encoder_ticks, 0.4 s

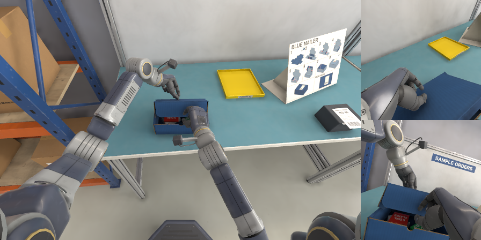R joints 15 0 -41 107 -26 -32 50, 526 -17 1029, 58 39 -71, 80 -16 57, 4, tips 15 32 124, 16 59 125, 6 44 74, -10 40 66, -21 39 59. L joints 11 57 -40 61 48 -70 26, 641 14 1037, -19 -44 -88, -98 16 13, 2, tips 15 -35 123, 15 -61 126, 6 -43 74, -10 -40 66, -22 -40 59. Torso joints 681. Base. Head 0 52. Camera 109 0 1536, 62 0 -79, 0 -100 0
2214,2044,1579,3263,1755,1680,2612,4,15,32,124,16,59,125,6,44,74,-10,40,66,-21,39,59,2169,2694,1593,2739,2590,1249,2349,2,15,-35,123,15,-61,126,6,-43,74,-10,-40,66,-22,-40,59,681,0,0,2048,2050,2637

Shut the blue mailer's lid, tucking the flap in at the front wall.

2216,2032,1584,3238,1734,1715,2628,7,15,32,124,15,64,126,6,44,73,-10,40,66,-21,39,59,2176,2668,1587,2761,2579,1253,2352,13,13,-24,125,15,-61,126,6,-43,74,-10,-40,66,-22,-40,59,681,0,0,2048,2050,2636
